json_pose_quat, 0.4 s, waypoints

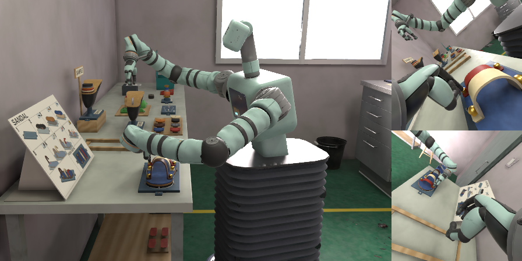R 525 -275 278, -9 4 -99, 46 89 0, 12, tips 15 22 90, 15 57 92, 5 37 62. L 504 53 49, -21 -30 -93, 18 92 -34, 0, tips 17 -37 67, 14 -41 105, 5 -37 63. Base. Camera 685 1435 548, -24 -93 -27, -97 25 1
{"right": {"position": [0.525, -0.275, 0.278], "rotation": [0.049, -0.236, -0.970, -0.010], "gripper": 0.012, "thumb": [0.015, 0.022, 0.090], "index": [0.015, 0.057, 0.092], "middle": [0.005, 0.037, 0.062]}, "left": {"position": [0.504, 0.053, 0.049], "rotation": [0.092, -0.106, -0.977, 0.162], "gripper": 0.000, "thumb": [0.017, -0.037, 0.067], "index": [0.014, -0.041, 0.105], "middle": [0.005, -0.037, 0.063]}, "base": [0.000, 0.000, 0.000]}

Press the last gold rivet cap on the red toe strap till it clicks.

{"right": {"position": [0.525, -0.275, 0.277], "index": [0.015, 0.057, 0.091]}, "left": {"position": [0.503, 0.055, 0.031], "rotation": [0.093, -0.106, -0.977, 0.158], "thumb": [0.018, -0.038, 0.068], "index": [0.014, -0.040, 0.105]}}
